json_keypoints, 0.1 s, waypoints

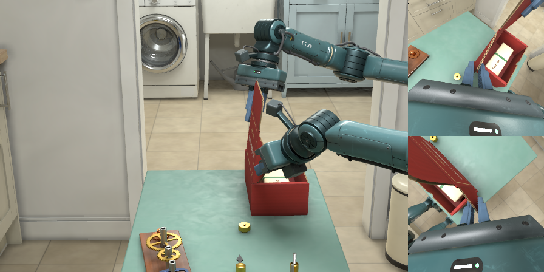R 580 -186 146, 20 34 -92, 86 -52 0, 10. L 572 78 128, 40 -67 -62, -86 -51 0, 12. Base. Camera 673 1271 642, 2 -94 -35, -100 -1 -1
{"right": {"points": [555.5, -226.1, 256.0, 567.0, -177.7, 145.7, 593.0, -193.4, 145.7]}, "left": {"points": [524.0, 158.8, 202.6, 558.6, 69.7, 128.3, 585.9, 86.0, 128.2]}, "base": [0.0, 0.0, 0.000]}

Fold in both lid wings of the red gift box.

{"right": {"points": [548.3, -220.9, 255.9, 565.5, -173.9, 145.8, 588.7, -191.3, 145.9]}, "left": {"points": [511.0, 149.8, 202.3, 554.5, 64.6, 128.3, 578.7, 82.5, 128.1]}, "base": [0.1, -0.1, 0.000]}
